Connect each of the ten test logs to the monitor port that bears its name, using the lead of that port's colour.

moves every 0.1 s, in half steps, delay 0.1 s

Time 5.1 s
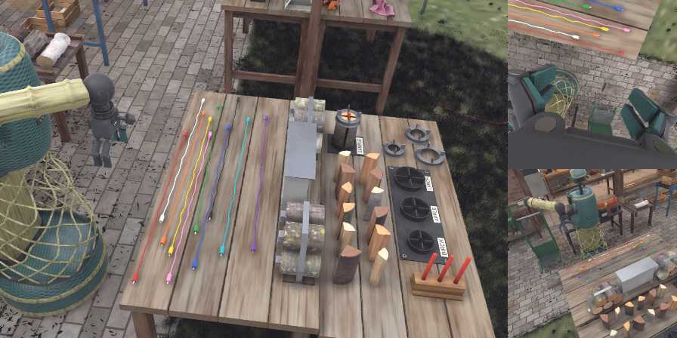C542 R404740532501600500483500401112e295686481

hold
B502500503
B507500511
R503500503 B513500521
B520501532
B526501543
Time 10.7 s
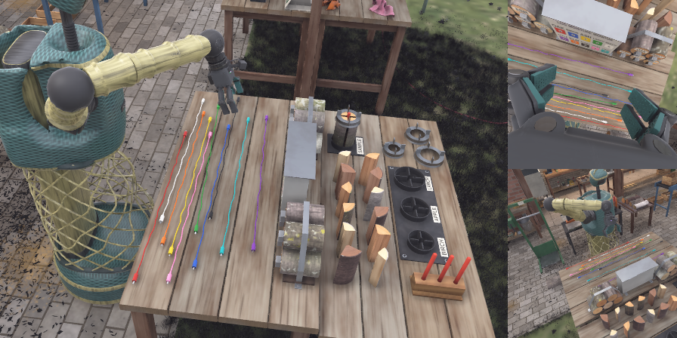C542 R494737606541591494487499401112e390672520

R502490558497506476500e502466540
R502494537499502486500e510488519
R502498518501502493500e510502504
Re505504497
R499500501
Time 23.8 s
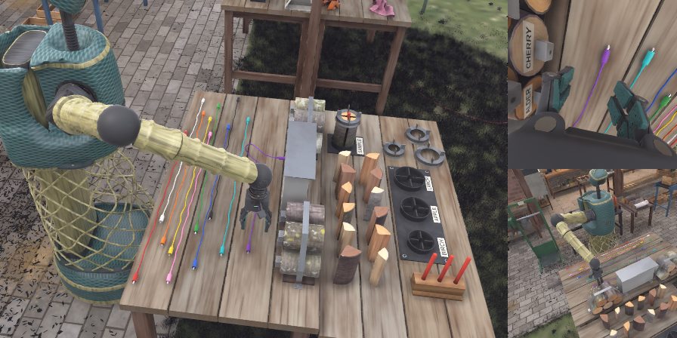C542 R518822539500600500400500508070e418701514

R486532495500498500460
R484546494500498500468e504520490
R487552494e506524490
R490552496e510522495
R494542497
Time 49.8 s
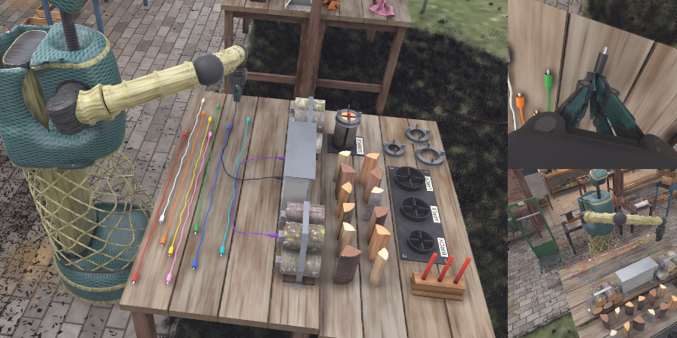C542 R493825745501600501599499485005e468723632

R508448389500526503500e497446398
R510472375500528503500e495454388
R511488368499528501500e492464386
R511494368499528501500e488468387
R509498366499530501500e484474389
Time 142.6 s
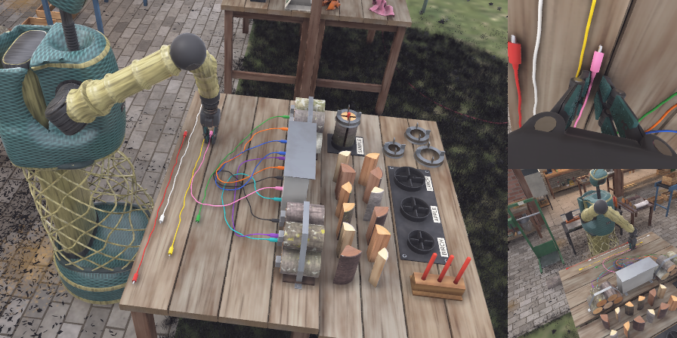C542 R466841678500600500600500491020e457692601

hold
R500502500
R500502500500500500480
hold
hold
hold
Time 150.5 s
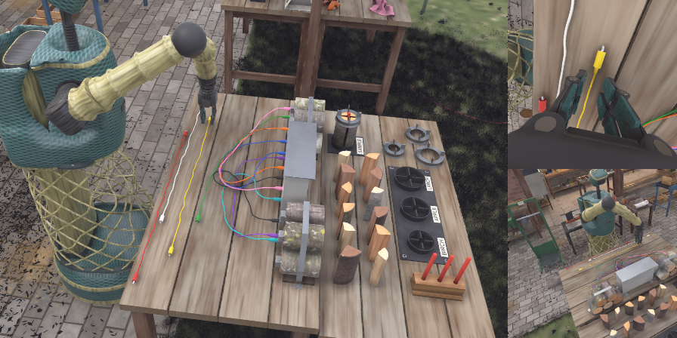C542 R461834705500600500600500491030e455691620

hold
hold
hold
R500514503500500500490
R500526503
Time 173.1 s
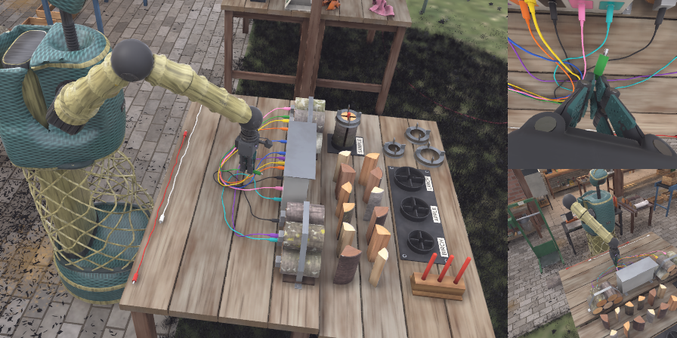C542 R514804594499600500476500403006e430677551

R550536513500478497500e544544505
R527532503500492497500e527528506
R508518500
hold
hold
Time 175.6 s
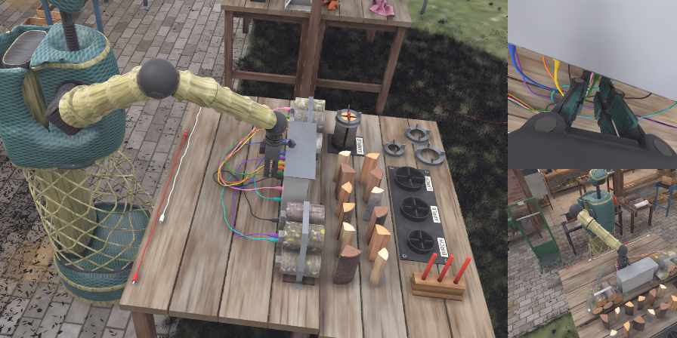C542 R531811596500600500496500400018e440687553

hold
R497498500
R487484502e488490492
R475470507e477480490
R457456524500494500500e467466495
R445452547500486500500e463458502
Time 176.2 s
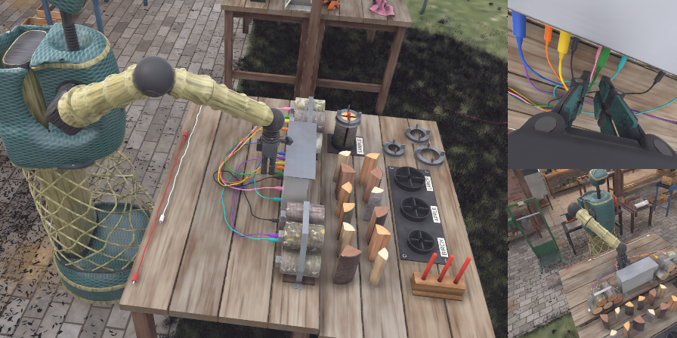C542 R525806598500600500498500400018e436683552

R438462576500478500500e474460517
R438480600500472500512e489468530
R441498611499468501500e504478541
R444508616501466501500e514488547
R444514616501466501500e520492550
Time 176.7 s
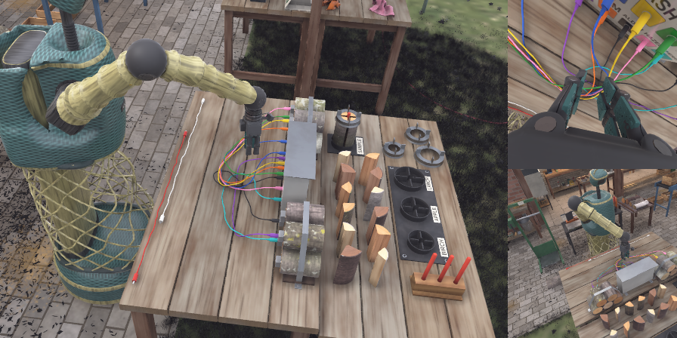C542 R509802624501600500524500403030e433674561

R446516615501466501500e521496554
R446516615501466501500e523498558
R447518613500466500500e526502561
R447520613500466500500e526504564
R447522613501466501500e527506569
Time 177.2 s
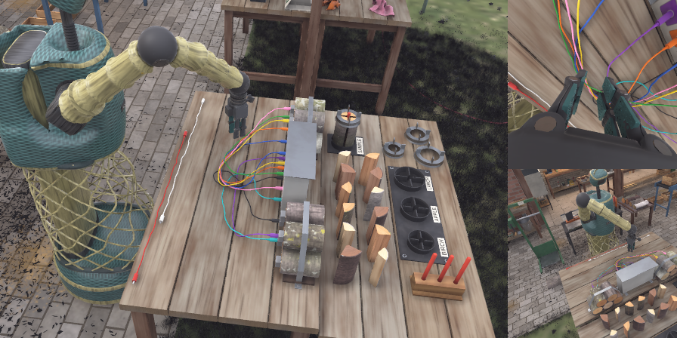C542 R493806654501600499553499415030e439673578

R446522615501466501500e527508572
R447520616503466500500e527510575
R448522615503466500500e524514578
R447522613501466501500e523518582
R447522613500466500500e522520584
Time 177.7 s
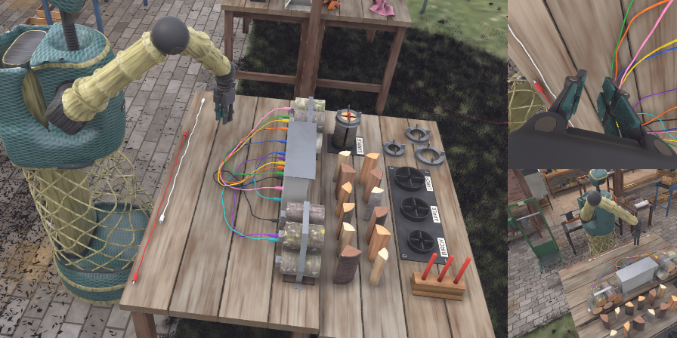C542 R478813685500600500577500437030e445676600

R447520613501468499500e520522585
R447520613503466500500
R447522613501466501500
R448524612501466501500e512532589
R448524612501466501500e511536587
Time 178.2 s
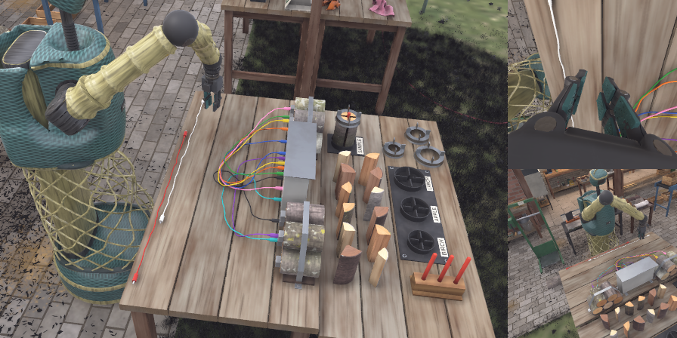C542 R463819716500600499593500464030e449683625

R448526612501468499500e508540590
R451530606501470499500
R458542589501476501500
R470548567501482501500
R484544536501490499500
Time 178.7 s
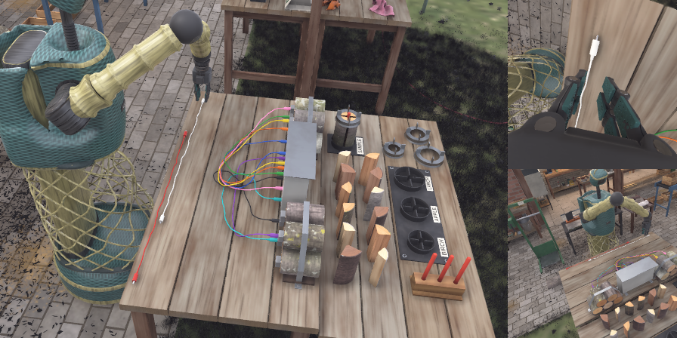C542 R450829741499600499599501489030e450695648

R495534512501496499500
R500520500
hold
hold
R499498499
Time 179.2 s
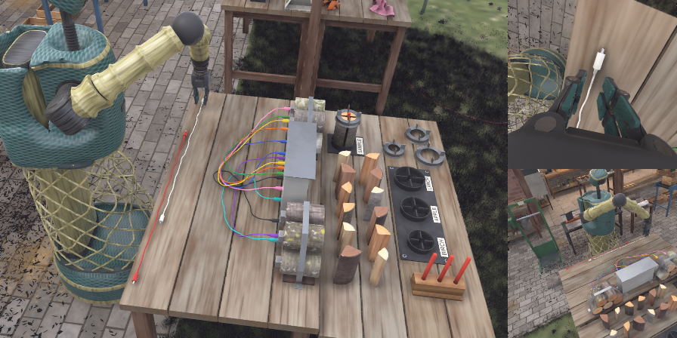C542 R450834743500600500600500491030e450697651

hold
hold
R500516500500502500490e519526490
R499530499e530544487
R501532499e521536495
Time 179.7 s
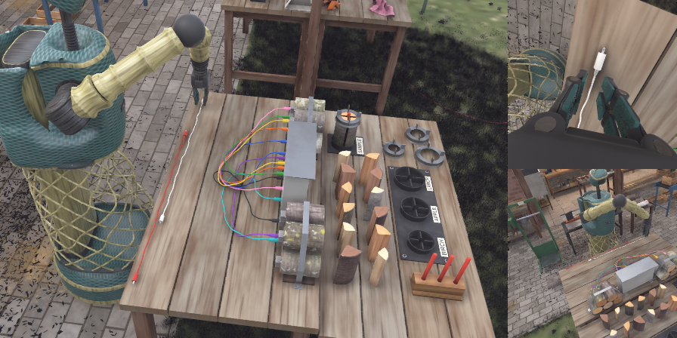C542 R449837743500600500599500490020e453702650

R501524499e510520504
R497518500e510518501
R499514501e512520495
Re515522489
R501504499e515518484
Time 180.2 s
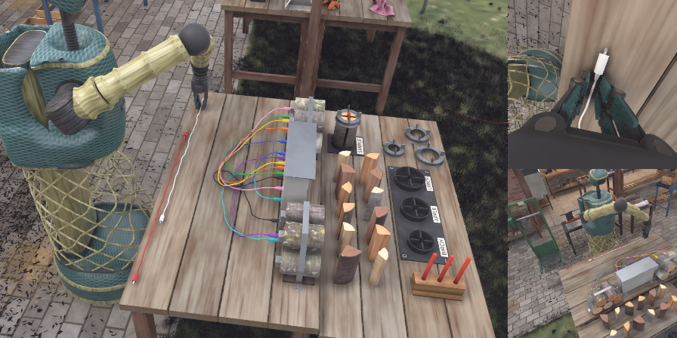C542 R449841743500600500599500490020e457708649

Re508512491
hold
hold
R497502500500500500480
hold
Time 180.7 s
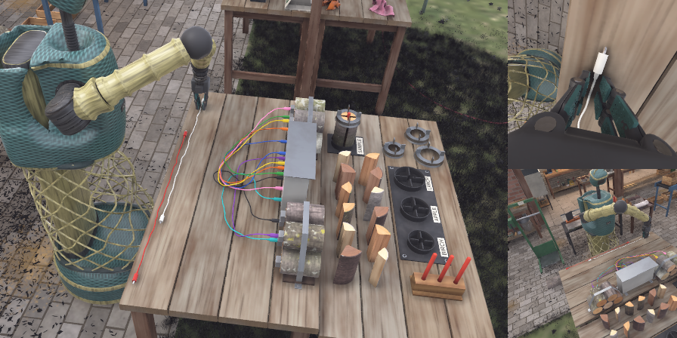C542 R450841743500600500599500490016e458709648

hold
hold
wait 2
R500482500500502500500
R501458499500504500500
R502426491500510500500e491458468
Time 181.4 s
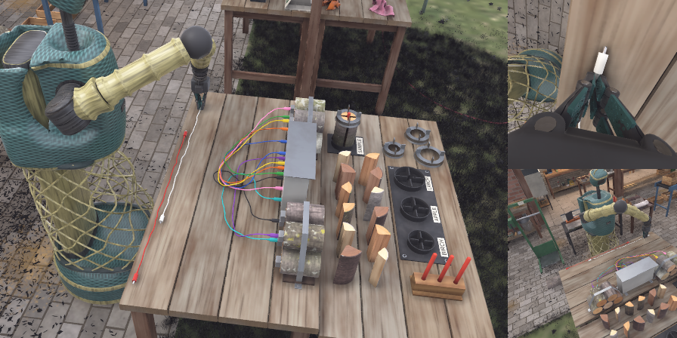C542 R449839743500600500599500489005e457706647

R509406478500516500500e487444451
R520404451500522500500e486436429
R530416422499528501500e486438410
R538440400499532501500e489448399
R543464386499532501500e491458396
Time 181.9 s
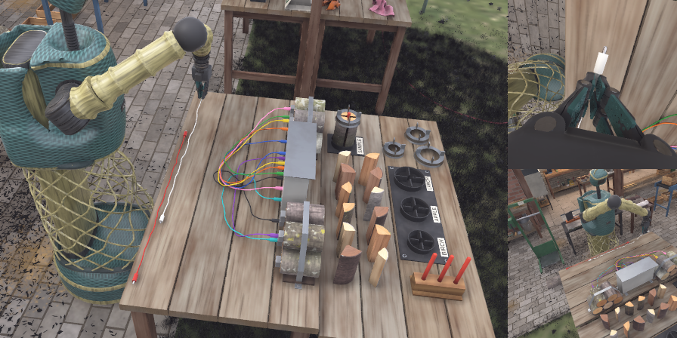C542 R454816730501600501595499470005e453690626

R546480380499532501500e490466394
R547486378500532500500e488472396
R547488378500530500500e484476397
R545486377497530500500e479478401
R547488378497532500500e476482404
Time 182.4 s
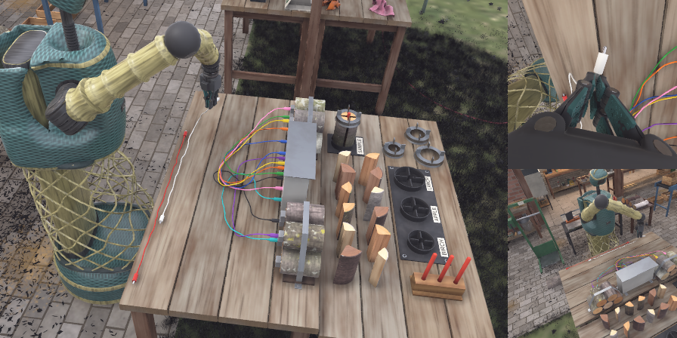C542 R468811698500600501582500443005e450683598

R547488378497532500500e473484404
R547488378499532501500e472488405
R547488378500532500500e468490407
R547488378499532499500e467494411
R546488380497532500500e465498416
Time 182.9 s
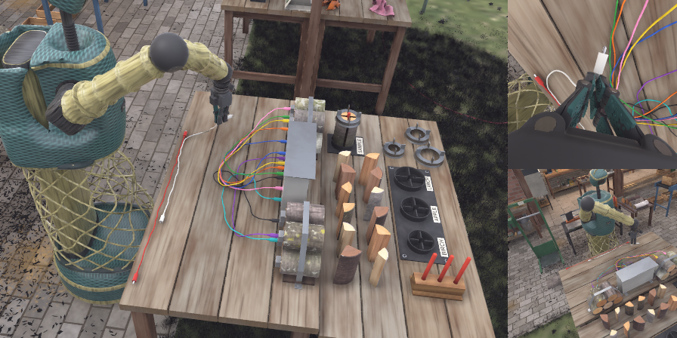C542 R481808664500600501562501421005e442680571

R547488378497530500500e463500419
R547488378497530500500e463502421
R547488378499532499500e462504426
R547488378499532499500e462506431
R547490378499532501500e465508437
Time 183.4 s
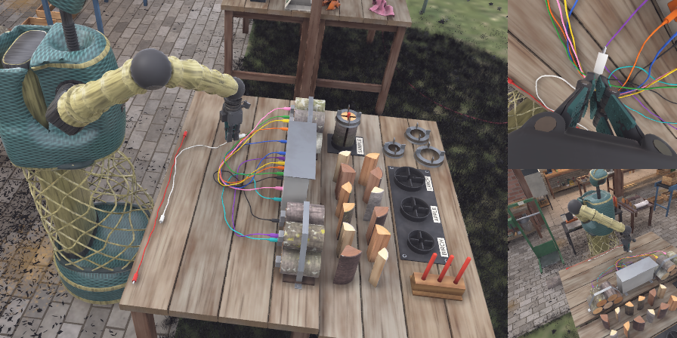C542 R494804631500600501536501407005e433681548

R548490380499532501500e467510441
R548490380499530499500e469512445
R550492378499530499500e472514451
R553498381497532500500e478518459
R555508388497530500500e490524467
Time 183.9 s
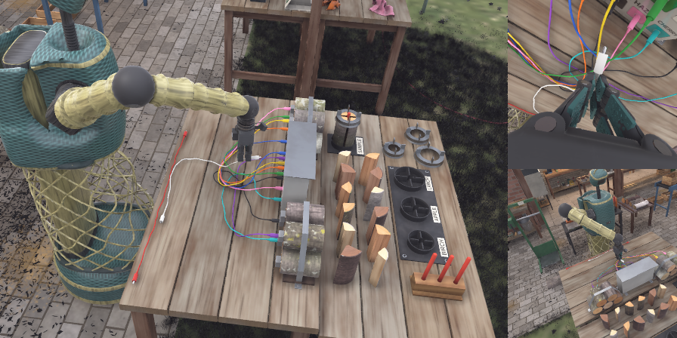C542 R508802599500600501507501400005e425686533

R554526409497522500500e507528480
R550538435499516499500e521528495
R538542467497510497500e526526504
R525532490
R513516501
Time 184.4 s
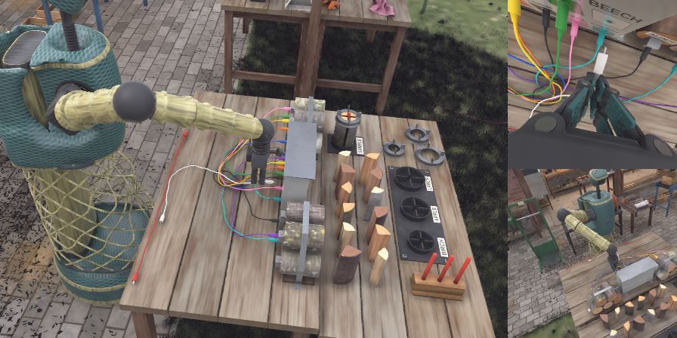C542 R520810580500600500491500400005e429693530

R503504503500500500500
hold
hold
hold
hold
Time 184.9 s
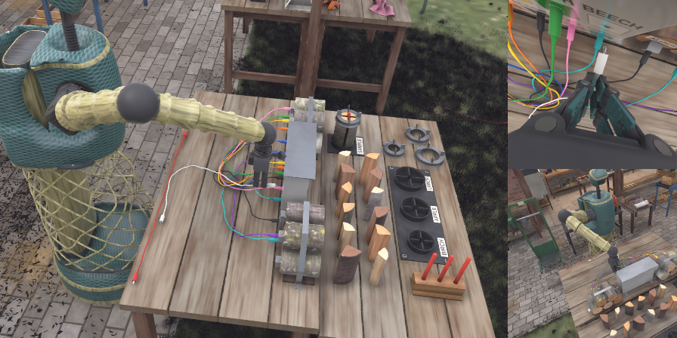C542 R521811580500600500490500400005e429694531

R500498503
R499498504
hold
hold
hold
R512498505500502500500
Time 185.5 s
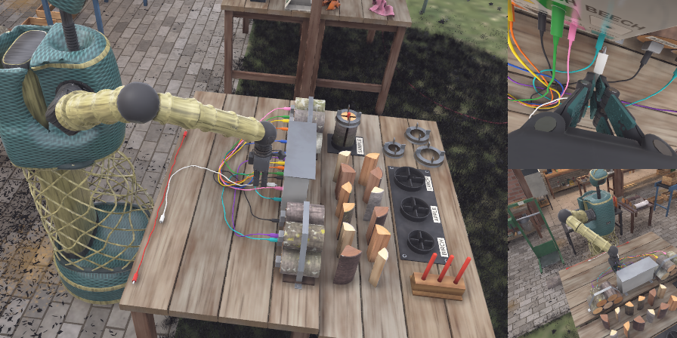C542 R521811581500600500491500400005e430693531

R522498509500504500500
R523498507500504500500
R519498503
R517498499
R515500498
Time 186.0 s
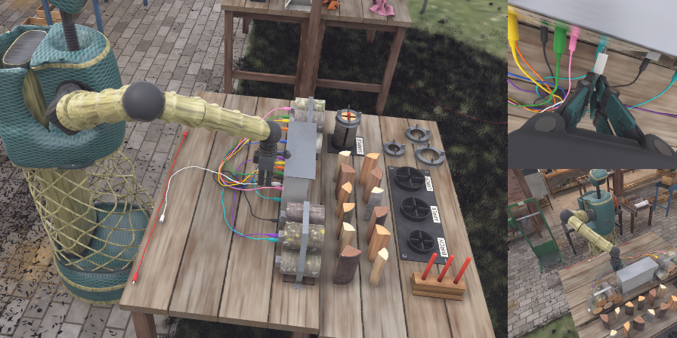C542 R527811582500600500488500401005e433694534

R514500499499500499500
R517500499
R520498499
R520498499
R518500498
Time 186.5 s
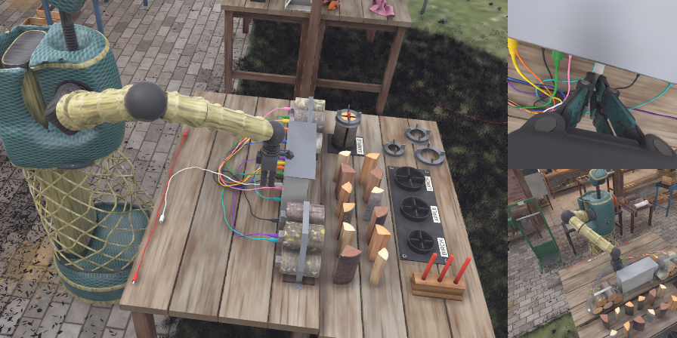C542 R529811582499600500488500401005e435696535

hold
R511498499
hold
hold
R506498500
R500498500500500497512e494500492
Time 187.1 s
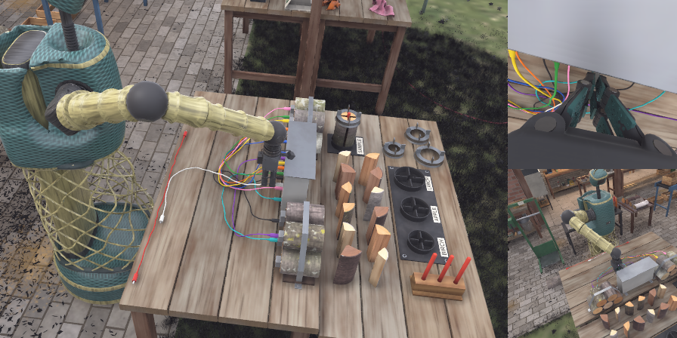C542 R529811582499600500488500401005e435695536

R499498501
hold
hold
hold
hold
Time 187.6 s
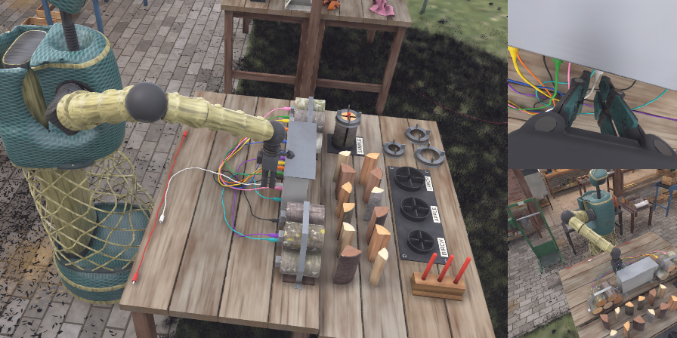C542 R529811582500600500488500401018e434695535

R497496500
R490480502
R478462504
R451444507
R421434510e432454471
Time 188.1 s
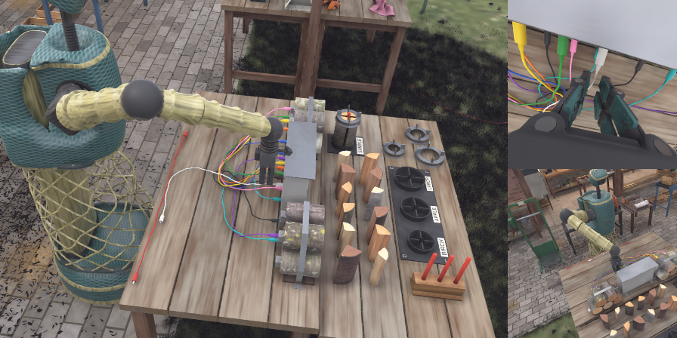C542 R523804582500600500488500401018e429690533

R395444513e419454462
R379464515e416458462
R383482517e424468467
R399492514e438478474
R424498510
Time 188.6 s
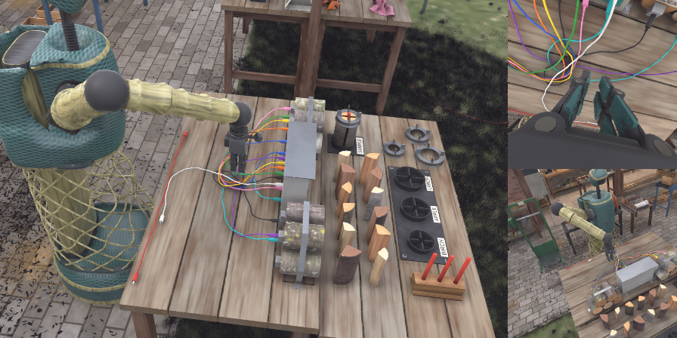C542 R495795585501600500488500401018e408680524

R451498507
R478500504
R493500502
hold
hold
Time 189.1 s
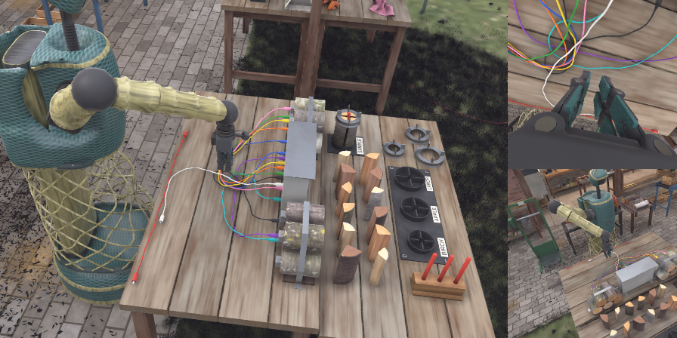C542 R488795585500600500488500401018e404678522

B499500499
R500500503 B495500489
B489500472
R494498497 B482501455
R493496496 B477501446
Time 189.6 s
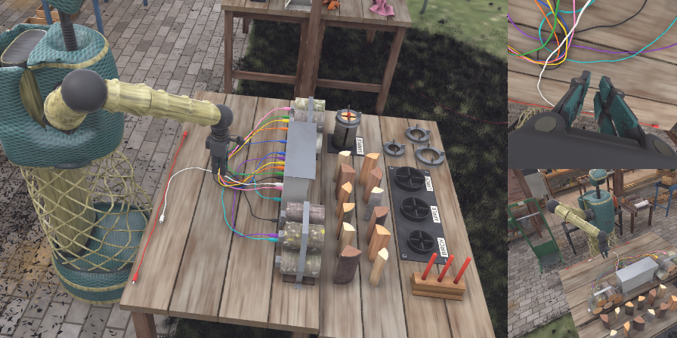C542 R477795574500600500480499402018e389678517

R494496497 B477501447
B481501456
B488500472
R504502504
R507502504
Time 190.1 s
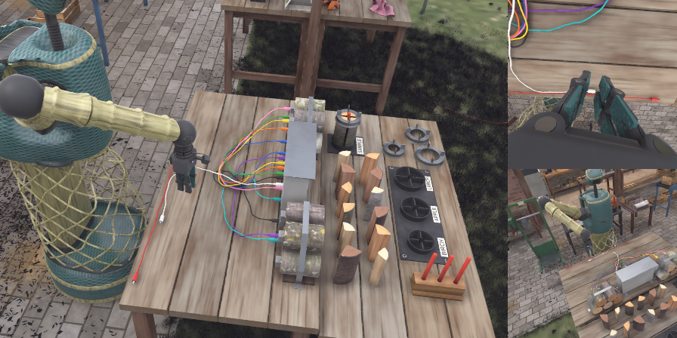C542 R455795555501600500468500405018e361678511

hold
hold
hold
hold
hold
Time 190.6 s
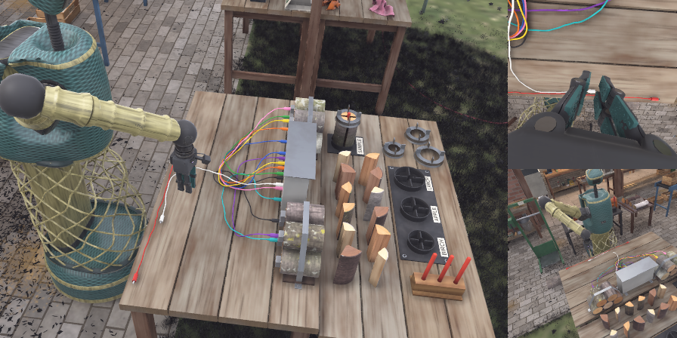C542 R456795556500600500468500405018e361678511

R489512506500500500512
R475524513500504500500
R466536518500524500500
R463544521500546500500e508480521
R462544522499556501500e513476528
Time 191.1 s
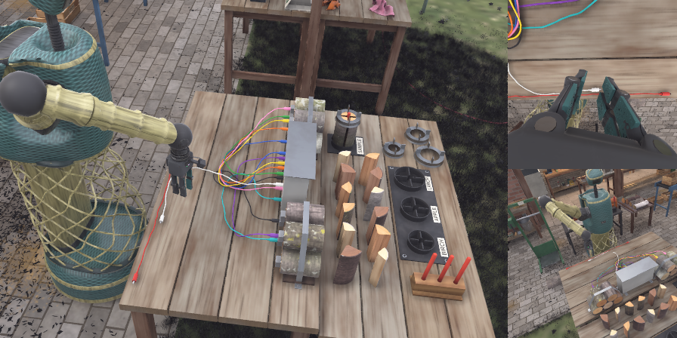C542 R450803559500600500452500412030e362676514

R461542519499560501500e518470537
R463540518500564500500e521468543
R464540519500564500500e525468547
R464542519500564500500e533468553
R466544518500564500500e540470560
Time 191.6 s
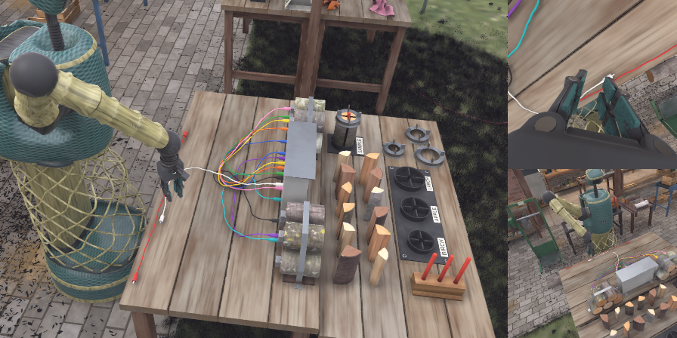C542 R440815563500600500411500454030e369667526

R468544517500564500500e546472565
R468546517500562500500e554478569
R471552514500554500500
R474556511500544500500
R485548508500526500500
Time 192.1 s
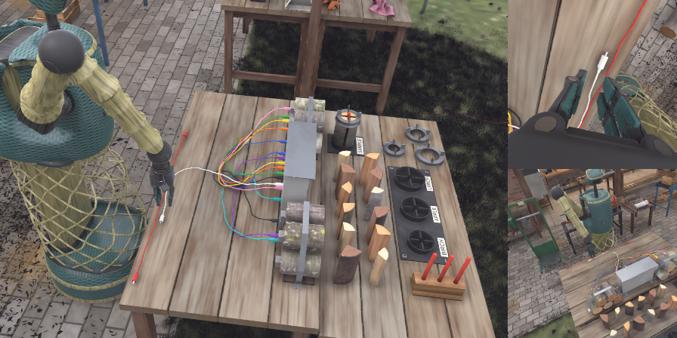C542 R432829567501600500400501505030e384663545

R493536505499510501500
R499518501
R500506500
hold
hold
